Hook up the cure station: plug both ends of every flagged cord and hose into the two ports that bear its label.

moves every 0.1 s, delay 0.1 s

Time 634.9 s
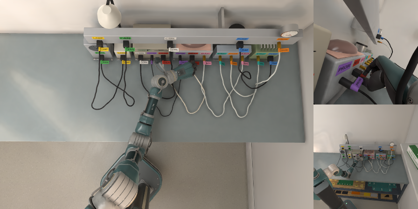C582 R548812344548574547578440514000t515536623i516555624m507544570r490540563l479539556e481794237

R499500503t503520492i504480491m500500497r500500497l500500498
R498500506t503523490i504477489m500500497r500500497l500500498
R497501509t504526489i505474487m500500497l500501498
R496501511m500500497r499501497l500501498
R496502512m500500497l500501498
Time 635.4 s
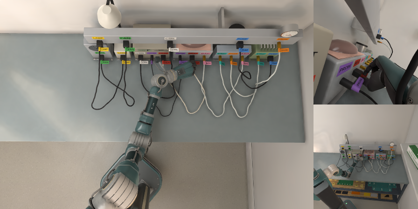C582 R548812344549574546578440514000t512537623i516556624m507544565r490541559l479541553e481793239

R495503513t506526489
R495503514i505473486m500501498r500501499l500501499
R495504515
R494505516
R493505515r500501499
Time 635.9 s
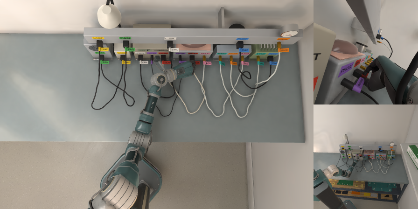C582 R548812345550574545578439513000t510538622i516556624m507545563r490542557l478542551e481792240

R493506515501498501500
hold
R497502509
R502499503
R503498500
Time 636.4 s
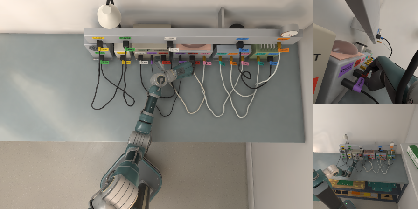C582 R548812345549574546579440512000t510538622i516557625m507545563r490543556l478542551e481793240

R501499499
R499499500
hold
hold
Rt505523490i504475488m500500501
Rt504511496i502489495m500498503r500499502l500500502
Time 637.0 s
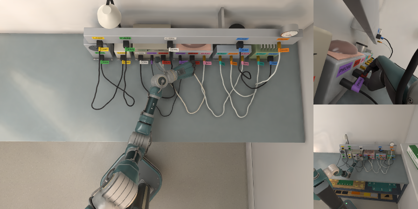C582 R548811344548574547579440513000t513537623i517556624m507545563r490543556l478542551e481794238

Rt503496501i499505500m499498509r500498507l501497505
Rt502490502i498510501m499499506r500498509l501497507
Rt503489502i498511501m500500504l501498506
Rt502490501m500500502r500500504
Rt502494500i499505500m500500502l500500502
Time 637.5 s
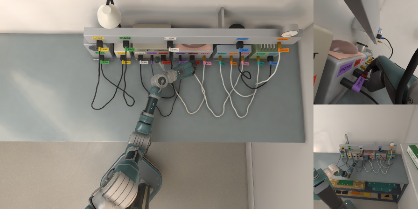C582 R548812345548574547579440514009t514529624i516563625m506543570r490540564l479539558e481794237

Rm500500502
R500495493500500501500t502494499i499507500m500500502
R499490483501499503500t502491499i500511500m500500502
R498484474502498507500t500493500i500506500m500500502
R498478470503497512500t499499500i500501500e497509480
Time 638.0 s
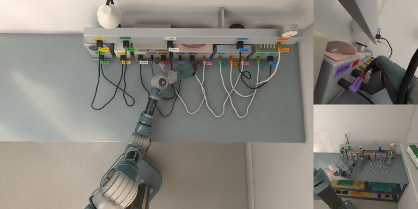C582 R548809340545575548581443514026t517518624i515575625m506543573r490540566l479539560e479797232

R499477471504497515500i500498500
R501480475505497516500t499503500
R503480474504497516500
R506476469504497516500
R508472463503498514500
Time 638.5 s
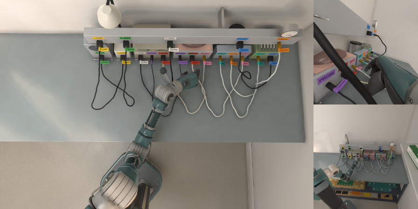C582 R547799328523580555592463516024t515519624i515574625m506543574r490540566l479539560e480799225

R509471460502498512500
R510471460501499512500e518500492
R511471460501500511500e520498496
R511470461501500511500
R511471461502499511500
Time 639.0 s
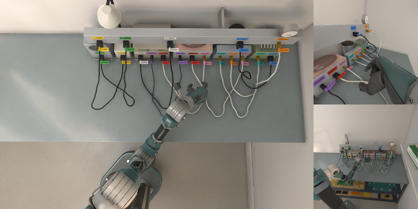C582 R551784307502581559597485517024t515520624i515574625m506543574r490540566l479539560e487800220

R509474465501499510500
R507480472501500508500
R504487483
R501494493500500502500
R500498498
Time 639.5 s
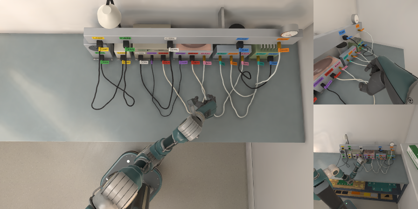C582 R555772292489578561598500518024t515520624i515574625m506543574r490540566l479539560e494798221

hold
hold
hold
hold
R499500500
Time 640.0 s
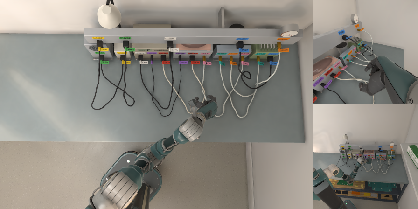C582 R556772291489579561598500518024t515520624i515574625m506543574r490540566l479539560e495797222

hold
hold
hold
hold
hold
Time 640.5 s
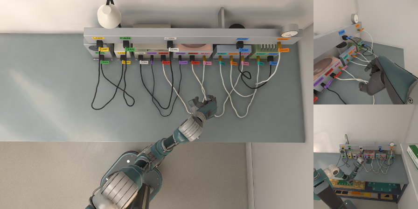C582 R556772291489579561598500518024t515520624i515574625m506543574r490540566l479539560e495797222

done
